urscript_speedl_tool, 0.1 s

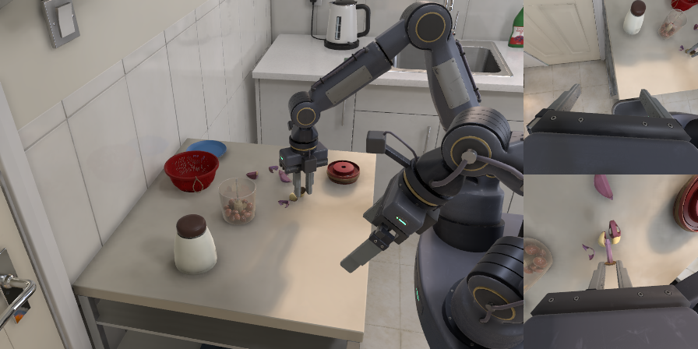R 83 678 1001, 1 100 0, 95 0 33, 20. L 134 460 547, -49 84 24, 43 0 90, 110. Base. Camera 1610, -2 53 85, 100 3 0

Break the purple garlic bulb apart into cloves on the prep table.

speedl(in_tool([-0.087, 0.021, 0.013, 0.05, 0.04, -0.61]), a=5) # right
rq_move(211) # right
speedl(in_tool([0.000, 0.000, 0.000, 0.00, 0.00, 0.00]), a=5) # left
rq_move(0) # left
set_base([0.000, 0.000, 0.00])
